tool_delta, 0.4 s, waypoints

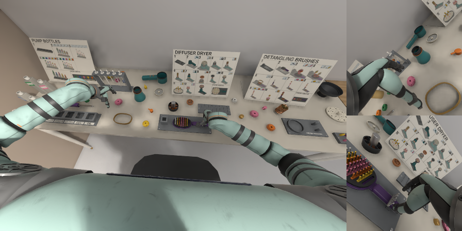R 188 620 324, 0 100 0, 9 0 100, 26, tips 13 12 105, 13 66 106, 5 36 63. L -350 518 404, 0 100 -1, -8 -1 -100, 81, tips 13 10 103, 18 -89 104, 3 -89 105. Base. Camera 694, 0 87 50, 100 0 0

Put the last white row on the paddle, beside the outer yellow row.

R503499529499501499501t500500500i499500500m499500500 L500500500 B500500500
